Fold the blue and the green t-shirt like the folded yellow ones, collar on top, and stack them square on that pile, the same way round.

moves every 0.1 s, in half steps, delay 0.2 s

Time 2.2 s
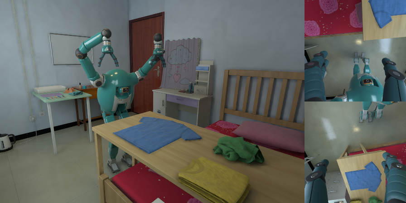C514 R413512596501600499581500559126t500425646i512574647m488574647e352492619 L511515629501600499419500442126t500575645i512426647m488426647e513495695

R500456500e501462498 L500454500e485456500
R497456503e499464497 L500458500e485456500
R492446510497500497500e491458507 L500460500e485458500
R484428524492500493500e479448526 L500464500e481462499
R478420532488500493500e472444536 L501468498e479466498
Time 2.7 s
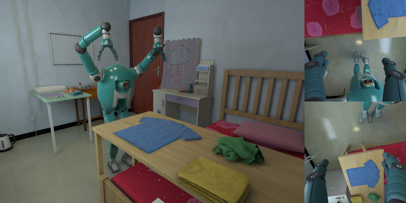C514 R413499597501600498581500559126t500425646i512574647m488574647e352481619 L511502629501600498419500442126t500575645i512426647m488426647e509483695

R478432532490500494500e470446537 L502480496501500503500e477468499
R485456522493500495500e475460529 L504492495e479478498
R493482508 L507506494502500501500
L505512493
hold
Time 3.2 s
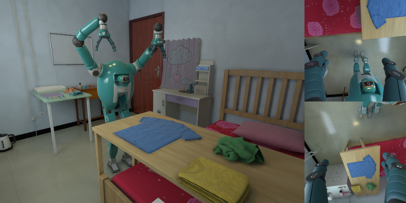C514 R408483603507599490581500559126t500425646i512574647m488574647e345467627 L512497628500600499419500442126t500575645i512426647m488426647e503474695

hold
hold
hold
B500499500
B501498500
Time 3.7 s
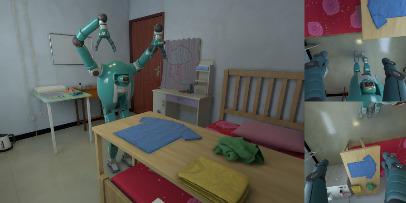C514 R408483603507599490581500559126t500425646i512574647m488574647e345467627 L512498628500600500419500442126t500575645i512426647m488426647e503475694

B502496500
B503494501
B504493501
B504491501
B505489501
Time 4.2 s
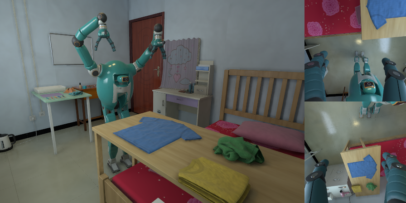C514 R407483601507599490581500559126t500425646i512574647m488574647e344467625 L511498626500600500419500442126t500575645i512426647m488426647e502475692

B506487501
R498500499 B507486501
B507485502
B508483502
B509481502
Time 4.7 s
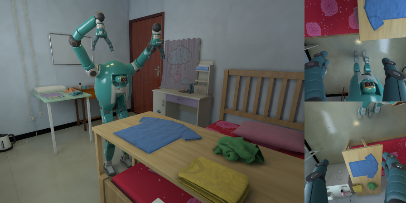C514 R404483595507599490581500559126t500425646i512574647m488574647e341467619 L508498620500600500419500441126t500575645i512426647m488426647e499475687

B510480502
B510479502
B511477502
B512475503
B512474503
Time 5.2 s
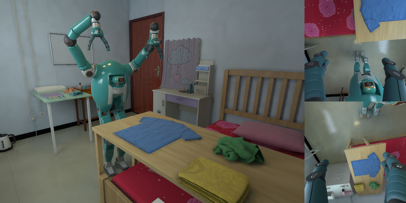C514 R399483584507599490580500560126t500425646i512574647m488574647e337467608 L503498610500600500420500441126t500575645i512426647m488426647e494475677

B512473503
B513472503
B514471503
B515469503
B516468503
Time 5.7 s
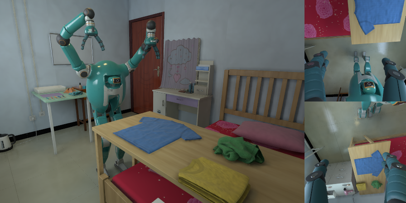C514 R393483570507599490579500561126t500425646i512574647m488574647e330467593 L496498597500600499420500440126t500575645i512426647m488426647e487475664

B516467503
B516466503
B516465504
L499498502 B517464504
B517464504
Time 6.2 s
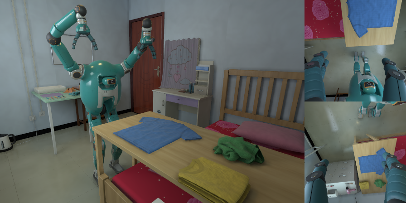C514 R385483552507599491579500562126t500425646i512574647m488574647e322467575 L488498580500600500421500439126t500575645i512426647m488426647e478475648

B518464504
B518462504
B518461504
B519461504
B519461504
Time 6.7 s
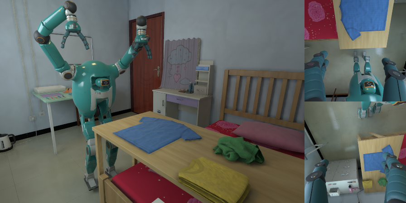C514 R377483532507599491578500563126t500425646i512574647m488574647e314467554 L480498562500600499422500437126t500575645i512426647m488426647e468474629

B519460504
B519460504
B519460504
B519460504
B519459504
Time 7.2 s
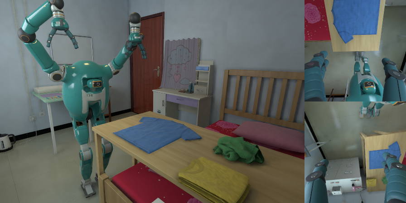C514 R368483510508599491577500564126t500425646i512574647m488574647e305467532 L471498542500600499423500436126t500575645i512426647m488426647e458474609

B519459504
B519460504
B520460504
B519460504
B519460504
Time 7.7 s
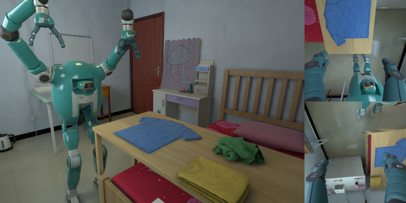C514 R360483488508599491576500565126t500425646i512574647m488574647e296467508 L461498521500600500424500435126t500575645i512426647m488426647e448474588

B519460504
B519461504
B518462504
B518462504
B518463504
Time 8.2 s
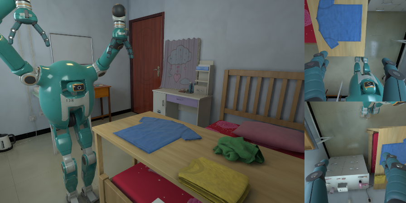C514 R352483465508599491575500567126t500425646i512574647m488574647e288467485 L453498500500600500425500434126t500575645i512426647m488426647e439474567

B518463504
B517464504
B517465503
B516465503
B516466504
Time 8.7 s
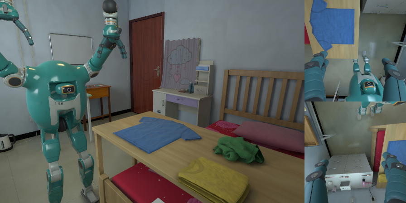C514 R345483445508599491574500568126t500425646i512574647m488574647e280467463 L446498481500600500426500433126t500575645i512426647m488426647e430474548

R500500500 B516467504
B515469503
B514470503
B514471503
B513472503
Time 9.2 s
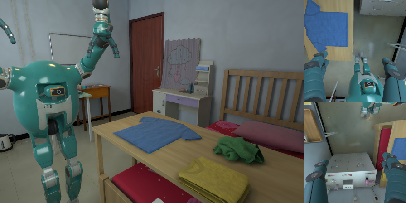C514 R339483426508599491573500569126t500425646i512574647m488574647e274467444 L439498464500600500427500432126t500575645i512426647m488426647e423474530

B513473502
B512475502
B511476503
B511477503
B510479502
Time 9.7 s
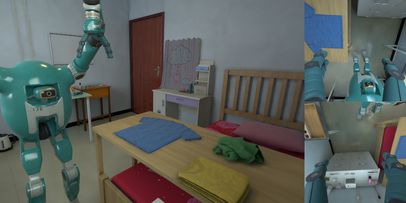C514 R334483411508599491572500569126t500425646i512574647m488574647e269467428 L434498450500600500427500431126t500575645i512426647m488426647e417474516

B509481502
B509482502
B508483502
B507485501
B506486501
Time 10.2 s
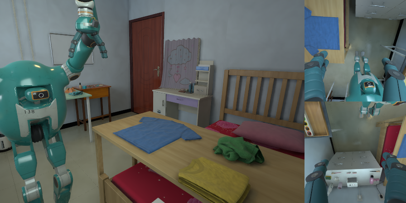C514 R331483400508599491571500570126t500425646i512574647m488574647e265467416 L430498440500600500428500430126t500575645i512426647m488426647e412474505

B506488501
B505490501
B504492501
B503493501
B502495501
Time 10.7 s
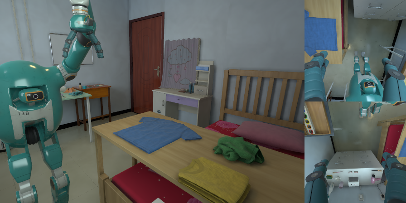C514 R329483393508599492571500570126t500425646i512574647m488574647e263467408 L428498433500600500428500430126t500575645i512426647m488426647e409474498

B502497500
hold
B503499500
B509500500
B519500500
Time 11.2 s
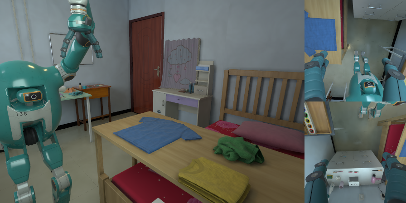C514 R328483391508599491571500570126t500425646i512574647m488574647e262467405 L427498431500600500428500430126t500575645i512426647m488426647e409474495

B529500500
B538500500
B547500499
B554500499
B558500499
